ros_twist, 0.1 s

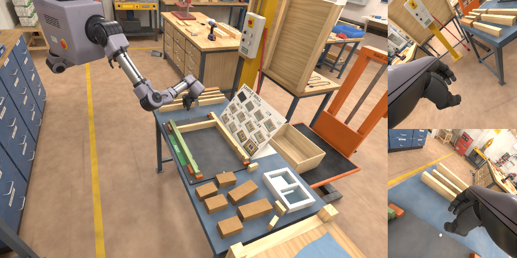R 417 -406 88, 0 0 -100, 51 86 -1, 28, tips 15 25 125, 22 68 125, 5 68 126, -11 40 66, -27 38 59. L 399 290 161, 0 0 -100, -86 50 0, 35, tips 15 -22 124, 23 -72 125, 5 -72 125, -11 -40 66, -27 -38 59. Base. Camera -555 -1108 894, 65 42 -64, 59 -80 8

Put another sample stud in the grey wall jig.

right_twist: {linear: {x: 0.080, y: 0.208, z: 0.006}, angular: {x: 0.00, y: 0.00, z: 0.00}}
right_gripper: {position: 0.029}
right_thumb: {thumb_x: 0.000, thumb_y: 0.000, thumb_z: 0.000}
right_index: {index_x: 0.000, index_y: 0.000, index_z: 0.000}
right_middle: {middle_x: 0.000, middle_y: 0.000, middle_z: 0.000}
right_ring: {ring_x: 0.000, ring_y: 0.000, ring_z: 0.000}
right_little: {little_x: 0.000, little_y: 0.000, little_z: 0.000}
left_twist: {linear: {x: 0.000, y: 0.000, z: 0.000}, angular: {x: 0.00, y: 0.00, z: 0.00}}
left_gripper: {position: 0.035}
left_thumb: {thumb_x: 0.000, thumb_y: 0.000, thumb_z: 0.000}
left_index: {index_x: 0.000, index_y: 0.000, index_z: 0.000}
left_middle: {middle_x: 0.000, middle_y: 0.000, middle_z: 0.000}
left_ring: {ring_x: 0.000, ring_y: 0.000, ring_z: 0.000}
left_little: {little_x: 0.000, little_y: 0.000, little_z: 0.000}
cmd_vel: {linear: {x: 0.000, y: 0.000}, angular: {z: 0.00}}
